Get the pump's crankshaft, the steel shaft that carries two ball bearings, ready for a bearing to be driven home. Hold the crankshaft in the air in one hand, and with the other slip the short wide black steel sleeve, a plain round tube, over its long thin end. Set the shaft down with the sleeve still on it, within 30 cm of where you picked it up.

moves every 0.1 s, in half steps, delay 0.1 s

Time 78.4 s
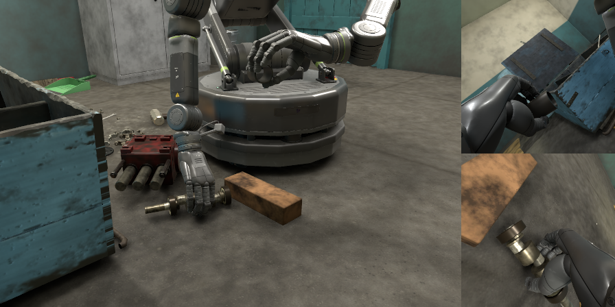C522 R473623468478597503555515418051t515514624i520579625m504580625r488581622l472582609e470499512 L512536443429565474566575507031t516473624i521427625m504427625r488432622l472430609e595491516

Rm500495500r500495500l500495500
Rt500504500m500495500r500495500l500495500
R497498505t500504500i500496500m500495500r500495500l501495500
Rt500504500i500496500m500495500r500495500l501495500
Rt500504500i500495500m500495500r500495500l500495500
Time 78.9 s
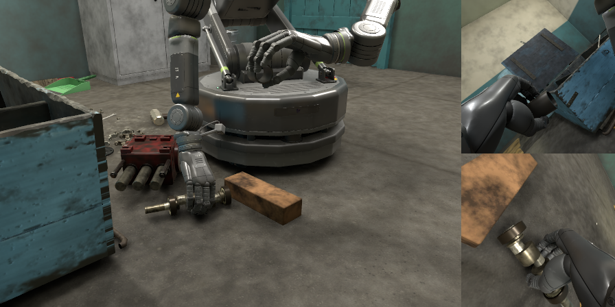C522 R474623468478597503555515418039t515520625i521576625m504571625r488572622l473574609e470499513 L512536442429565474566575507031t516473624i521427625m504427625r488432622l472430609e595491516

Rt500499500m500495500r500494500l500495500
R496498503t500499500i501495500m500495500r500494500l500495500
Ri501495500m500495500r500494500l500495500
Ri500495500m500495500r500494500l500495500 Lt500480494
Ri500495500m500499500r500494500l500495500
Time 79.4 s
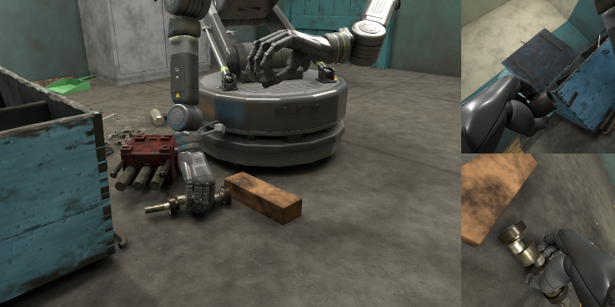C522 R473623468478597503555515418033t515519625i521570626m504565626r487563622l472565609e470499512 L512536442429565474566575507031t515473624i521427625m504427625r488432622l472430609e595491516

Ri500495500r500499499l500495500
Ri500494500l500495500
Ri500493500l500495500
Rt500504499i500497499m500499499l500498500
Rt501520496i500490497m500494498r500498499l500503500
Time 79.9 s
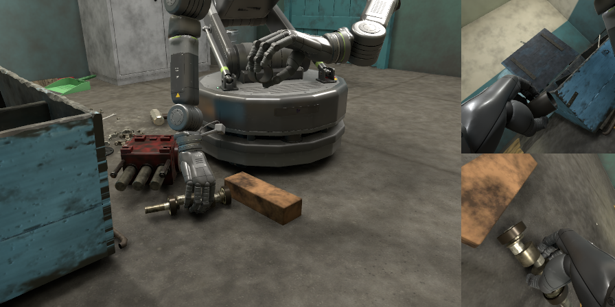C522 R474623468478598503555515418032t515519625i521568626m504565626r487564621l472558609e470499512 L512536442429565474566575507031t515473624i521427625m504427625r488432622l472430609e595491516

Rt503536488i499482493m501490496r500496499
Rt504544481i499476490m501486494r501493498
Rt503538484i499479492
Rt502529490i500483495m500488496l500499500
Rt501527491i500484496
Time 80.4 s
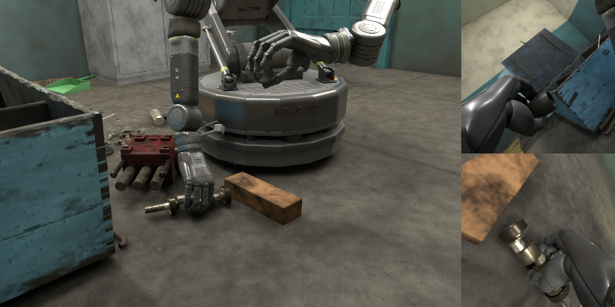C522 R473623469477597504555516418024t516526624i520565625m504564625r488564622l472562609e470499512 L512536442429565474566575507031t515473624i521427625m504427625r488432622l472430609e595491516

Rt502532488i500482494m500487495
Rt500528490i500484495m500489495r500494498
hold
R499494497
R494484494
R494470494
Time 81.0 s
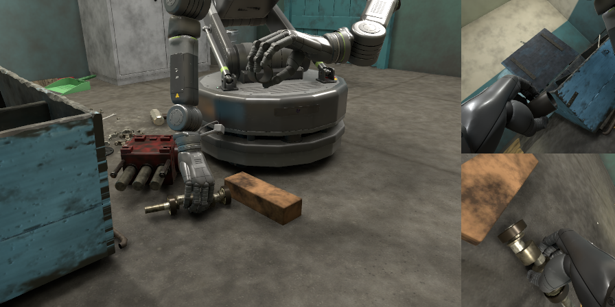C522 R472622468477597504555516418025t517525624i521565625m504564626r487564622l472561609e468499513 L512536442429565474566575508031t515473624i521427625m504427625r488432622l472430609e595491516

R496456498t500533488i499482494m501488495r501493498
R506438501498496499500t501537485i499480493m501487494
R506428506499490502500t502540482i499478491m501485493r501492497e399462506
R511424508499484502500e405454486 Lt502480494
R515426510499478502500e419456474
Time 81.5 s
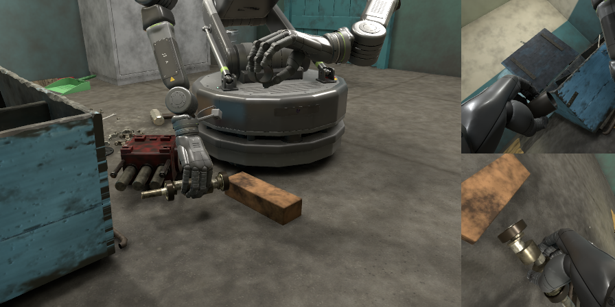C522 R473607469476597501561516423024t517526624i521565625m504564625r488563621l472561609e444492519 L512536442429565474566575507031t515473624i521427625m504427625r488432622l472430609e595490516

R517426514501472503500i499478492e428454469
R522426514500466504500e439456462
R525424513500462504500e448454458
R524428518500462504500t500539483e458454456
R525428516499462506500e467454457
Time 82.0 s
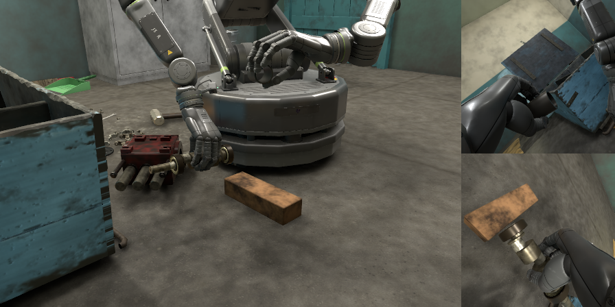C522 R478591473472596493581520445024t517526624i520565625m504564626r488563621l472561609e428479511 L512536442429565474566575507031t515473624i521427625m504427625r488432622l472430609e595491516

R528430520499462506500e474458456
R530432521500464504500e477460458
R529432523500464504500e481462460
R530432521500462504500e487464461
R530432524499462506500e491466463
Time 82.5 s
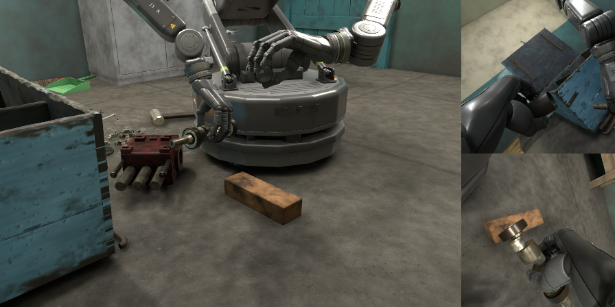C522 R484577478471594484593524472024t517526624i520565625m504564626r488563621l472561609e422468502 L512536442429565474566575508031t515473624i521427625m504427625r488432622l472430609e595491516

R530432524499462506500e494468465
R529434525500464504500e496470466
R529432523500464504500t499539483
R528434524499464506500
R530434524499462506500
